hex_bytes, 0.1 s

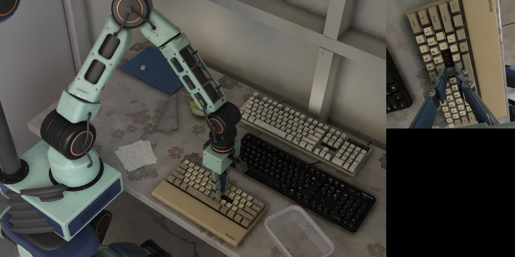R 80 1284 1031, 0 100 0, -60 0 -80, 20. Base. Camera 1332, 0 71 70, 100 0 0

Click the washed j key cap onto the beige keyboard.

80080C7E6800800800CBD800800800
